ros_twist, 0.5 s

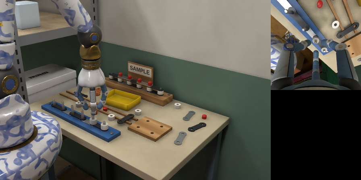R 339 -45 82, 1 4 -100, 34 -94 -3, 33, tips 0 -24 146, 22 13 147, -21 13 147. Base. Camera -257 -718 536, 71 58 -40, 63 -77 0

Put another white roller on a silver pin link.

twist: {linear: {x: 0.000, y: -0.001, z: 0.012}, angular: {x: 0.00, y: 0.00, z: 0.00}}
gripper: {position: 0.037}
thumb: {thumb_x: 0.000, thumb_y: -0.010, thumb_z: 0.004}
index: {index_x: 0.007, index_y: 0.004, index_z: 0.002}
middle: {middle_x: -0.008, middle_y: 0.004, middle_z: 0.002}
cmd_vel: {linear: {x: 0.000, y: 0.000}, angular: {z: 0.000}}
